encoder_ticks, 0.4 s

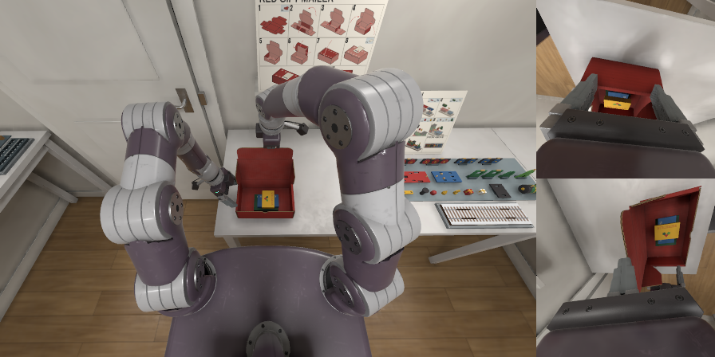R joints -27 24 -1 104 -12 38 -54, 476 -11 295, 29 0 -96, -96 0 -29, 0. L joints 6 31 35 98 54 29 -147, 404 138 81, 0 -39 -92, 100 0 0, 94. Torso joints 747. Base. Head 0 57. Camera 9 0 810, 54 0 -84, 0 -100 0
1743,2326,2036,3236,1908,2481,1430,0,2117,2401,2450,3165,2657,2375,379,94,747,0,0,2048,2048,2700

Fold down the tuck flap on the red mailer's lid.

1715,2276,2062,3316,1915,2462,1458,0,2109,2410,2458,3158,2666,2356,375,94,746,0,0,2048,2048,2700
